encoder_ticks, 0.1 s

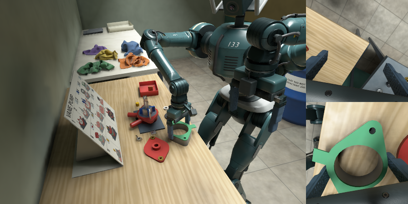R joints 102 2 -116 94 -78 65 -19, 392 46 28, 0 -1 -100, 96 27 0, 105. L joints -16 125 26 97 124 -92 21, 406 389 289, 0 0 -100, 0 100 0, 110. Torso joints 351. Base. Camera 850 689 624, -41 -77 -49, -86 50 -8
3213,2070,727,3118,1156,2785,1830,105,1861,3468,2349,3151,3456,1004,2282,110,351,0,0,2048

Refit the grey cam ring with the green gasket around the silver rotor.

3254,2104,758,3143,1189,2821,1813,95,1862,3467,2349,3152,3455,1004,2283,110,351,0,0,2048
